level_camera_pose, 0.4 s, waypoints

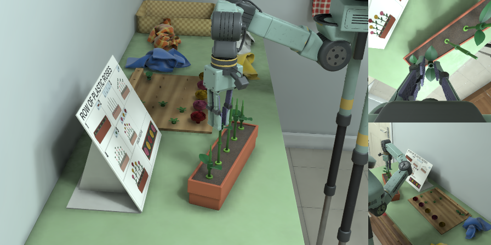R 109 603 1240, 0 100 0, 83 0 56, 21. Base. Camera 806, 1 44 90, 100 -3 0
R527651560500600500583500556021 B500500500

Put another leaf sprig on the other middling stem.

R527658560500600500583500556015 B499500500
